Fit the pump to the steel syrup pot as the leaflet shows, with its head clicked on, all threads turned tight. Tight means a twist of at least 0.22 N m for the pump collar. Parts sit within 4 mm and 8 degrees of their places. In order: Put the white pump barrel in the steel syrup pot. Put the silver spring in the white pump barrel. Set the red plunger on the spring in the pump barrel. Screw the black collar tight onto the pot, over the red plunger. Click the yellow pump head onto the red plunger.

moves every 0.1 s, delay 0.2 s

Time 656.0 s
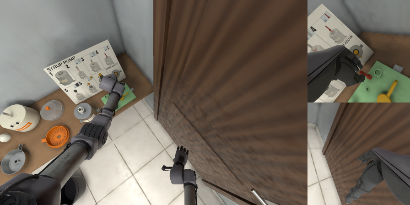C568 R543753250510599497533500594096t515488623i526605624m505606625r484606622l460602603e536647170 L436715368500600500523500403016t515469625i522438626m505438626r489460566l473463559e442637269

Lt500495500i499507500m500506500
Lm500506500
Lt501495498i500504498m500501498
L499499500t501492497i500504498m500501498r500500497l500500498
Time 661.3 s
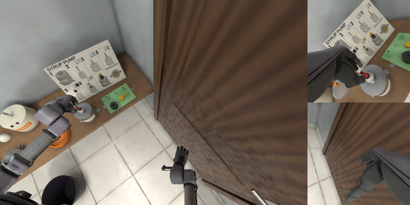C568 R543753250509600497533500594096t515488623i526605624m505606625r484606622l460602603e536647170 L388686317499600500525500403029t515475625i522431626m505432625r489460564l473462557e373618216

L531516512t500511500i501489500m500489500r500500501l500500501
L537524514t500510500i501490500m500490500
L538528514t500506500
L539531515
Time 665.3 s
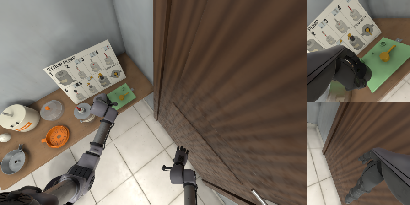C568 R543753250510600497533500594096t515488623i526605624m505606625r484606622l460602603e536647170 L424710331500600500545500411042t514483624i523425625m505427625r489460562l473462556e430651229

L464457486499474500500
L461459486499473501500r500499497l500499498
L459462485499474501500
L458467484499476500500
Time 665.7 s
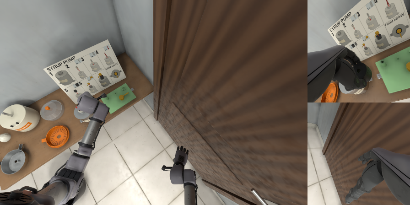C568 R543753250509600497533500594096t515488623i526605624m505606625r484606622l460602603e536647170 L409691325501600501574500433042t514484624i523426626m505427625r489460559l473462554e420649227

L458475485499479500500t504470492r500499499l500499499
L465489488500484500500
L474501491500489501500
L487505494499494501500r500499499l500499499
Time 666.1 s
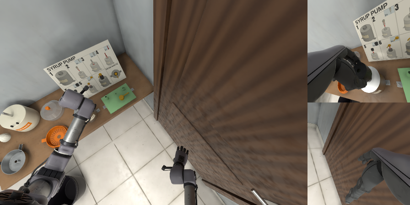C568 R543753250509600497533500594096t515488623i526605624m505606625r484606622l460602603e536647170 L392679319500600500592500460042t515483624i523426626m505427625r488458557l473461552e404643228

L496502498
hold
hold
L500509499
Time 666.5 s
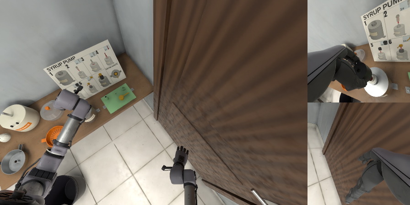C568 R543753250510599497533500594096t515488623i526605624m505606625r484606622l460602603e536647170 L387680317500600500595500467042t515483624i523426626m505427625r488457556l472460551e398640228

L501517498
L501522498
L501521499
L500518500
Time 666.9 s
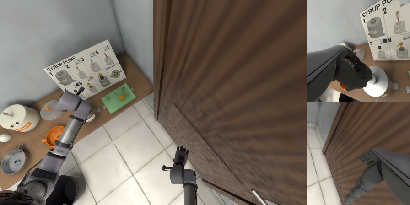C568 R543753250510599497533500594096t515488623i526605624m505606625r484606622l460602603e536647170 L388685317500600500595500467042t515483624i523426626m505427625r488457556l472460551e400641227

L500514500
L500512500
L500512500
L500513500
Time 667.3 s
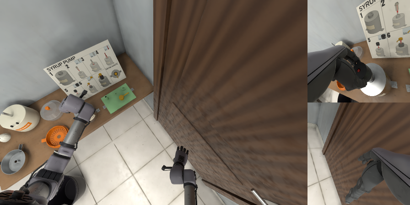C568 R543753250510599497533500594096t515488623i526605624m505606625r484606622l460602603e536647170 L388692316500600500594500467042t515483624i523426626m505427625r488457556l472460551e403643226

L500512500501502500500
L500507501500515500500
L500503501500530500500
L499501501500544500500
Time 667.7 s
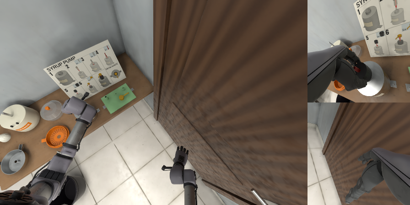C568 R543753250510599497533500594096t515488623i526605624m505606625r484606622l460602603e536647170 L388697317500600500594500465042t515483624i523426626m505427625r488457556l472460551e405644226

L500501501500552499500
L500501501500555499500
L501501501500556499500
L501501500500552499500
